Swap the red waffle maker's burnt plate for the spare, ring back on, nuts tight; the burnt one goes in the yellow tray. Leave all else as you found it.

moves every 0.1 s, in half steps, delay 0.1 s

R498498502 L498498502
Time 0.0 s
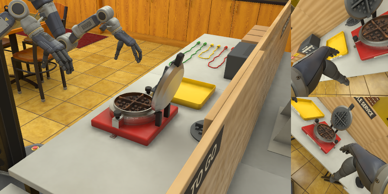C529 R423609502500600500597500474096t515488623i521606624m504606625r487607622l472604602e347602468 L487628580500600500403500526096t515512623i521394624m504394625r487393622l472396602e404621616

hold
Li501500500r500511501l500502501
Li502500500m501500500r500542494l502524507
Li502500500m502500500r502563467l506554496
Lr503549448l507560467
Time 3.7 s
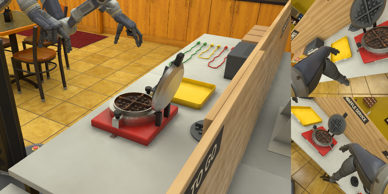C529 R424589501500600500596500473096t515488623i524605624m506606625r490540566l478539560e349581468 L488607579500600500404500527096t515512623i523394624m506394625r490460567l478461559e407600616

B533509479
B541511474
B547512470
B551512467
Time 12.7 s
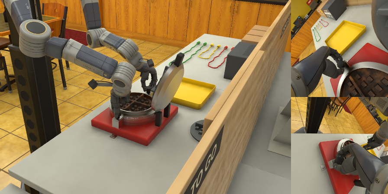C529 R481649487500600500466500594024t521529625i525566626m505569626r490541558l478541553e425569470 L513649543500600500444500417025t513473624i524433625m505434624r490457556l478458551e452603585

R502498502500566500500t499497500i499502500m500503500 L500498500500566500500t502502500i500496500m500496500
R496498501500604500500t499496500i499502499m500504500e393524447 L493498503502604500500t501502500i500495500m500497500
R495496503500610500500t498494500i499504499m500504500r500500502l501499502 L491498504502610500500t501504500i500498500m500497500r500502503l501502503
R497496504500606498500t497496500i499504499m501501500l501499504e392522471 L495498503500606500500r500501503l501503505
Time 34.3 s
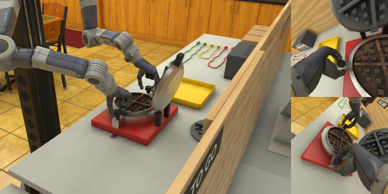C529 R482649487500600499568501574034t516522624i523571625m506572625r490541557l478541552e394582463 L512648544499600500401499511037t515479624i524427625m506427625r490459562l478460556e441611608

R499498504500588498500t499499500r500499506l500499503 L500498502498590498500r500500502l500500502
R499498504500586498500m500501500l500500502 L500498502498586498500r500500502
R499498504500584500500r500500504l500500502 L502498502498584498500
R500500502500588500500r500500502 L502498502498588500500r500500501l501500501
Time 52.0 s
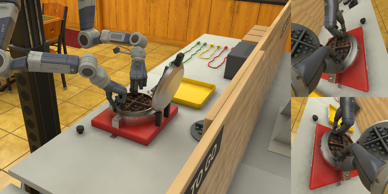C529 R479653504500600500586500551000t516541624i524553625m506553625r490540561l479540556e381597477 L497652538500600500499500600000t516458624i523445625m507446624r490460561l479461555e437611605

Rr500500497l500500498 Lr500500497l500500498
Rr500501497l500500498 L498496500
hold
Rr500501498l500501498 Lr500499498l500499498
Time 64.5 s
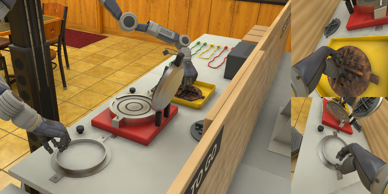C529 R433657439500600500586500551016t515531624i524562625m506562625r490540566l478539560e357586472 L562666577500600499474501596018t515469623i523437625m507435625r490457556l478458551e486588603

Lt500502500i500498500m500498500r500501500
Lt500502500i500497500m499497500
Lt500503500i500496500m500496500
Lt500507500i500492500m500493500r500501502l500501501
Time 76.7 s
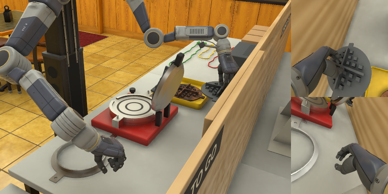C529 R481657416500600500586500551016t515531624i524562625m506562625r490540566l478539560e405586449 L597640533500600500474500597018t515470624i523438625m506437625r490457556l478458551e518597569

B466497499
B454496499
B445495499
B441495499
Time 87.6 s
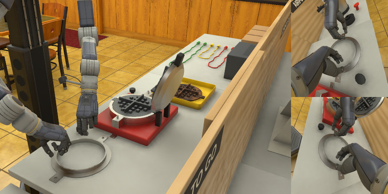C529 R433660438500600500586500550016t515531624i524562625m506562625r490540566l478539560e358587471 L452660471500600500500500600016t515469624i524438626m506437625r490460566l478461560e442600574

hold
hold
L501500504
hold
L499498504
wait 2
R497512504500502500500 L500514502500502500500
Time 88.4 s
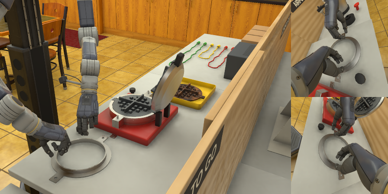C529 R433660438500600500586500550016t515531624i524562625m506562625r490540566l478539560e358587471 L452660471500600500499500600016t515469624i524438626m506437625r490460566l478461560e442600574

R497526504 L500528502
R499532504 L500532502
R499530504t500503500i500497500m500496500 L500530502t500496500i500505500m500504500
R499526504t500504500m500495500 L500526502t500495500i500506500m500505500
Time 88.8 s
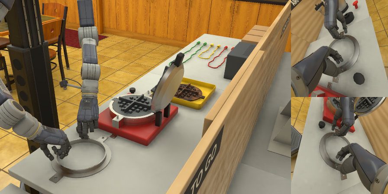C529 R433665438500600500587500550016t515531624i524562625m506562625r490540566l478539560e360589472 L452665471500600500500500600016t515469624i524438626m506437625r490460566l478461560e442599573

R500520502i500496501m500495500 L499522504t500495500i500506500m500505500
R500510502t500504501i500496501m500495500 L499512504t500495500i500507500m500505500
Rt500503500i500495500m500495500 Lt500496500i500506500m500505500
R499500504t500505500i500493500m500495500 Lt500495500i499503499m500505500
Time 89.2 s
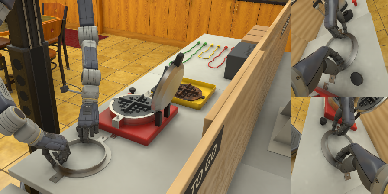C529 R433670438500600500587500550006t515535625i524557626m506555626r490540566l478539560e362590473 L452670471500600500500500600003t515463625i524445627m506444625r490460566l478461560e442598571

Rt500506500i500494500m500499500 Lt501491497i498508497m500504498
Rt501509497i499495498m500495497 Lt504470486i495518492m499513492r500500498l501500498
Rt504530485i496486492m499485491r500500498l501501498 Lt507455470i493527486m498521485r500500497
Rt507545470i494477486m498477484r500500497 Lt509452464i491529483m497524483r500500497l501500497
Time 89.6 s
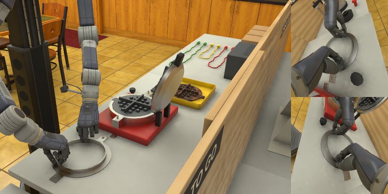C529 R433670439500600500587500550000t515538625i524553626m506553625r490540566l478539560e362590473 L452670471500600500500500600000t515460624i524447626m507447625r490460565l479461559e442598571

Rt509548465i493474485m499474482r500500497l501500497 Lt509452465i491530483m497524484r500500497
R500494502t509547466r500500497l501500497 L500496502r500500497l501500498
R500478502i494474485r500500497 L500478502r500500497l500500498
R500454502r500500497l500500498e479486492 L500454502t509452465r500500497l500500498
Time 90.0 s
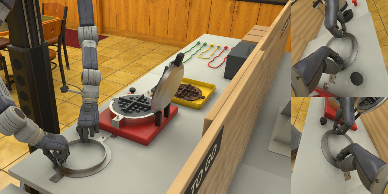C529 R433670439500600500587500550000t515541623i523553625m506553625r490540563l479539556e362590473 L452670471500600500500500600000t515460624i524448626m506447624r490460562l479461556e442598572

R500424502r500500497l500500498e470476488 L498426502
R499402506e466474489 L499404506r500499497l500499498
R507398518r500501497l500501498e469476492 L507398518
R517408536e477480495 L515408536
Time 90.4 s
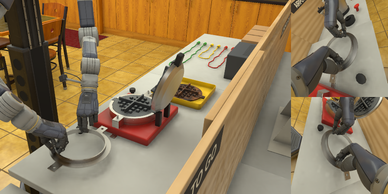C529 R433655439500600500587500550000t515541623i524553625m506553625r490540559l479539554e355586471 L452655471500600500500500600000t515460624i524448626m506447625r491460559l479460554e442600575

R534440562e487494503 L532440562r499499499l500499498
R548472585t507546467r500501499l500501499e498510510 L546472585
R553488597e508518512 L551488596
R553488599e512516511 L551490598r500498499
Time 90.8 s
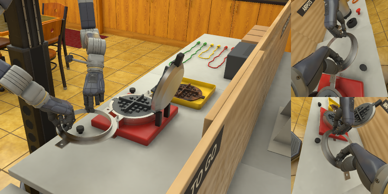C529 R440642451500600500587500550000t515541623i524553625m506553625r490541557l478541552e352585472 L459642484500600500500500600000t515460624i524448626m506447625r490459557l478459551e442605584

R551490598r500501499l500501499e519516508 L549492596
R549490596e523516505 L549492596
R551490596500498498500e530518502 L549492596
R551490596r499501499e539518500 L551492596500500500500
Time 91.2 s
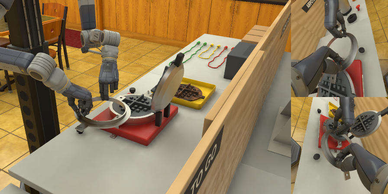C529 R452640474500600500587500550000t515541623i524553625m506553625r490542556l478542551e357589474 L471640507500600499500501600000t515460624i524448626m506447625r490457556l478459551e439610601

R553490597 L554492595
R554492593 L555492591
R557496581 L555498581
R557500569 L557502569
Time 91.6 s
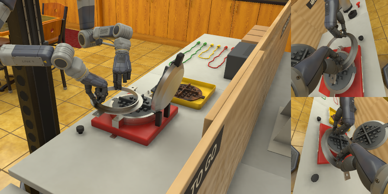C529 R463638492500600500586500551000t515541623i524553625m506553625r490542556l478542551e365593474 L482638525500600499499501600000t515460624i524448626m506447625r490457556l478459551e436611606

R555506552 L555508552
R550512537 L550514535
R537520520 L537522518
R523526507 L524528503
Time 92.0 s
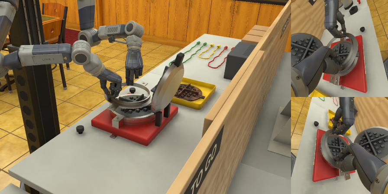C529 R475640504500600500586500551000t515541623i524553625m506553625r490543556l478542551e378595474 L494640537500600499499501600000t515460624i524448626m506447625r490457556l478459551e437611606

R513526499 L513526497
R504520499 L505522497
R500510500 L500514498
hold
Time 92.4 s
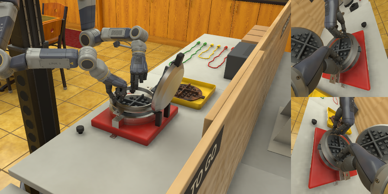C529 R479646505500600500586500550000t515541623i524553625m506553625r490543556l478542551e381596476 L498646538500600500499500600000t515460624i524448626m506447625r490457556l478459551e439611605

hold
hold
R498500502500502500500 L498500500500502498500
R496502501500504500500 L500502498500504498500
R496508501e500498500 L500508498
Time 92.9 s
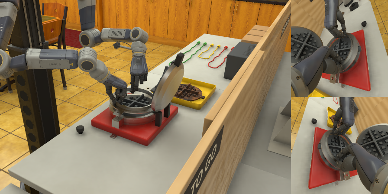C529 R479647504500600501587500550000t515541623i524553625m506553625r490543556l478542551e381597476 L498647537500600500500500600000t515460624i524448626m506447625r490457556l478459551e439611605

R498514502 L498514500
R500516502 L498516502
R499516504 L498516502
R499516504 L498516502
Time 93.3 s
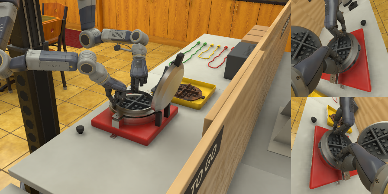C529 R479650504500600501587500549000t515541623i524553625m506553625r490543556l478542551e381597477 L498650537500600500501500600000t515460624i524448626m506447625r490457556l478459551e438611605

R498514502 L498516502
R498508502
Rt506545468i494475486r500501500
hold
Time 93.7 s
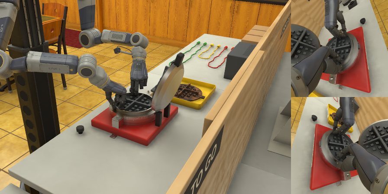C529 R478653504501600501587499549000t515541623i523553625m506553625r490543556l478542551e380597478 L498652537500600499501501600000t515460624i524448626m506447625r490457556l478459551e438611606

hold
Rt502526487i497487494m499486492 Lt504472487i495516493m499513493
R500498502t501500500i501500500m500499500r500499500 L500498502t500501500i500501500m500501500
R500496502t501499500i500502500m501501500 L500496502t500502500i501499500m499499500
R498496500t501499500i500503500m503503500 L500492502t500502500i502498500m498498500
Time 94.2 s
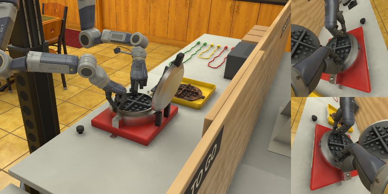C529 R479652505500600501587499549001t515538624i524554625m504554625r490543556l478542551e381597478 L498652537500600500501500600000t515462624i523447627m507446625r490457556l478459551e438611606

R498492500t500498500i500503500m501504500 L498474502t500502499i501493500m500497499
R498484502t500493500i500508500m501508500r500499502l500499501 L497456504500498500500t500499499i501497500m500499500
R498470502t500493500r500499506l501497503 L497456516500488500500t500507499i501490499m500491500r500501502l500501502
R494458499498498500500t500497500i500504500m500503500r500499505l501498506 L495466532500476500500t500515500i500484499m500483500r500502506l500502505
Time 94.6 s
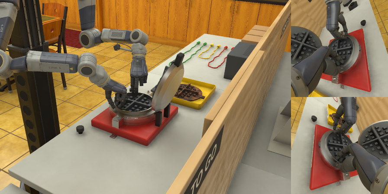C529 R479650505500600500587500549012t515533624i523560625m506561625r490541557l478541551e381597477 L498646537501600500499500600005t515464624i524443626m507444625r490457556l478459551e438611606

R479460492498490500500t500491500i500509500m500509500l500500504 L495482542500468502500t500519500i500480499m500479500r500501504l500501504
R464472484500480500500t500485501i500515500m500515500r500500502l500500503 L495494544500466502500t500514501m500487501r500503504
R455486480500474500500t500487500r500500502 L495498544500464500500i500494500r500502504l501500502
R452496478500472500500r500500502l501500502 L495500542500464500500m500499500
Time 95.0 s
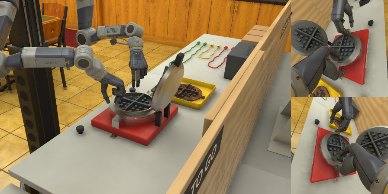C529 R473643502501600500582500558038t515521625i523574625m507574626r490541562l478540557e376594473 L497643546500600499476500597045t515483624i524423625m507423625r490460562l478460555e430611613

R452500478502472502500t500497500r500500502e475480481 L493500542500466500500
R453500478502472502500r500500502l500500502e477480481 L493500543500466500500r500499502l500500502
R453502478500472500500r500500502e479484485 L495500544500464500500t500499500
R452506478500472500500l500499501 L495502544500464500500l500500502
